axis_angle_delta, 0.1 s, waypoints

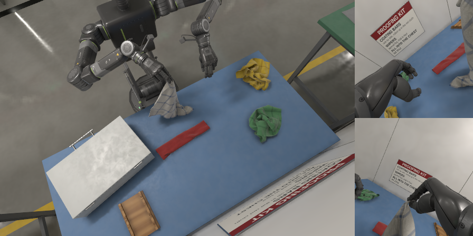R 560 10 1236, 55 36 -75, 77 14 63, 0, tips 12 37 125, 25 44 123, 6 50 126, -10 43 56, -22 41 51. L 542 219 1122, 20 -8 -98, -97 10 -21, 34, tips 15 -22 124, 24 -72 125, 6 -71 125, -10 -41 64, -21 -40 58. Base. Camera 1054 -152 2019, -36 12 -92, 46 88 -6

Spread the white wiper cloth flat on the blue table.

right position: -0.1 0.3 0.6; rotation: -0.53 -0.85 0.06 0.3; thumb: 0.6 3.1 -1.4; index: -0.6 -1.0 -0.5; middle: -0.1 -1.5 -0.9; ring: 0.0 -0.1 0.0; little: 0.1 -0.1 0.1
left position: -0.2 -0.4 -0.4; rotation: -0.72 0.69 0.00 1.9; gripper: 3.5; thumb: 0.0 0.1 0.0; index: 0.0 0.0 0.0; middle: 0.0 0.0 0.0; ring: 0.0 0.0 0.0; little: 0.0 0.0 0.1
base: 0.0 0.0 0.0
